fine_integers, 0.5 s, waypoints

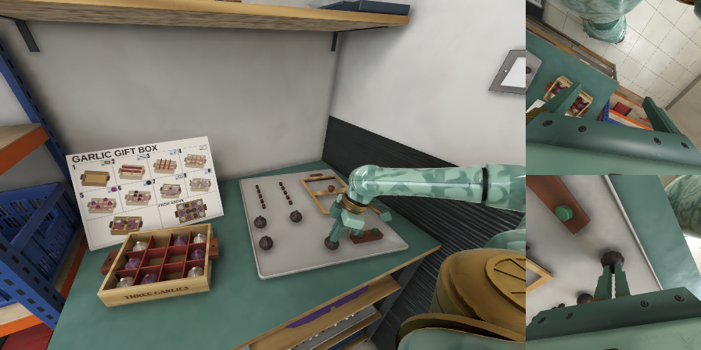R 343 -496 54, 15 15 -98, -67 74 1, 7. L 311 155 417, 0 0 -100, 0 100 0, 110. Base. Head -40 32. Camera 160 -58 534, 65 -55 -53, -65 -76 0
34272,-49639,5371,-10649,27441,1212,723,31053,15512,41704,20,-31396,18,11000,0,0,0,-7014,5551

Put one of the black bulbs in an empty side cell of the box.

34383,-49572,8052,-10650,27436,1186,2,31074,15537,41693,21,-31399,21,11000,-2,7,0,-7011,5552
